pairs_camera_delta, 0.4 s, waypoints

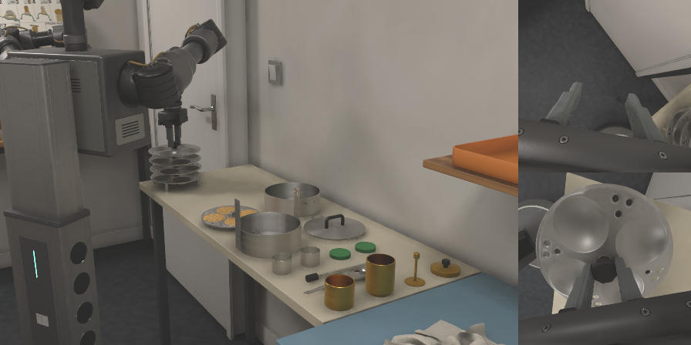R -306 -107 2177, 1 96 27, 54 -24 81, 29. L -617 -275 2343, 16 76 63, 94 8 -34, 60. Base. Camera 1455, -1 -96 -28

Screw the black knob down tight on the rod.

R: position x=+0 y=+2 z=+0 rotation rx=+0.9 ry=+50.0 rz=+14.3 grip=-10 | L: position x=-1 y=+0 z=+0 rotation rx=+0.1 ry=+0.1 rz=+0.0 | base forward=+0 left=+0 turn_left=+0.0
